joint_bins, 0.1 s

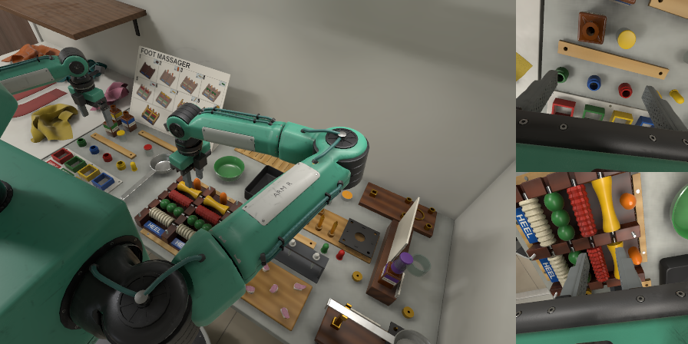R joints 97 23 -99 117 93 -81 11, 454 -20 138, -1 0 -100, 99 -15 -1, 35. L joints 61 71 -58 104 82 -96 30, 538 457 124, -1 0 -100, 0 -100 0, 110. Torso joints 604. Base. Camera 13 -402 780, 63 26 -73, 44 -90 6

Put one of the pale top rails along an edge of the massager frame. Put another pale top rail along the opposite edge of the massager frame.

128 128 128 127 128 128 127 81 128 127 128 126 128 128 127 255 128 112 131 119
